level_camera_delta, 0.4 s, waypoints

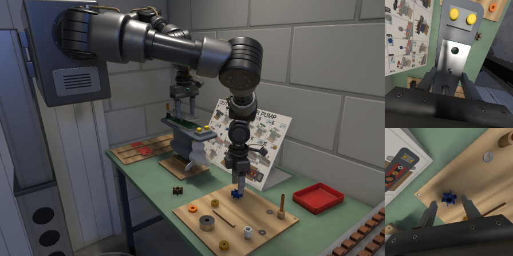R 146 514 814, 0 100 0, 16 0 -99, 58. L -39 304 1032, 0 100 0, -82 0 -57, 58. Base. Camera 560, -1 34 94, 100 3 0

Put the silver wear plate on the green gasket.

R500500500 L500510500500500500490 B500500500
